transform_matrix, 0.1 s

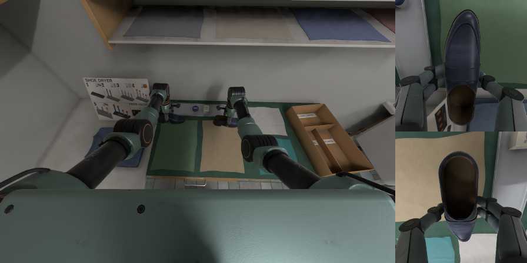R 608 -190 117, 1 1 -100, 100 -6 1, 54, tips 0 -37 145, 12 34 146, -12 36 146. L 633 184 116, 0 0 -100, -100 7 0, 55, tips 0 38 145, 12 -36 147, -12 -33 146. Base. Head 0 60. Camera 118 0 828, 50 0 -87, 0 -100 0
right matrix: 0.055 0.998 0.007 0.608 0.998 -0.055 0.005 -0.190 0.005 0.007 -1.000 0.117; gripper: 0.054; thumb: 0.000 -0.037 0.145; index: 0.012 0.034 0.146; middle: -0.012 0.036 0.146
left matrix: -0.066 -0.998 0.002 0.633 -0.998 0.066 0.000 0.184 0.000 -0.002 -1.000 0.116; gripper: 0.055; thumb: 0.000 0.038 0.145; index: 0.012 -0.036 0.147; middle: -0.012 -0.033 0.146
base: 0.000 0.000 0.000
head: 0.000 1.052

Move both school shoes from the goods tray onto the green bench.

right matrix: 0.056 0.998 0.005 0.610 0.998 -0.056 0.005 -0.190 0.006 0.004 -1.000 0.116; gripper: 0.039; thumb: 0.000 -0.021 0.142; index: 0.012 0.020 0.144; middle: -0.012 0.024 0.144
left matrix: -0.066 -0.998 0.000 0.634 -0.998 0.066 0.000 0.184 0.000 0.000 -1.000 0.116; gripper: 0.040; thumb: 0.000 0.022 0.142; index: 0.012 -0.021 0.144; middle: -0.012 -0.021 0.144
base: -0.040 0.004 0.001
head: -0.002 1.052
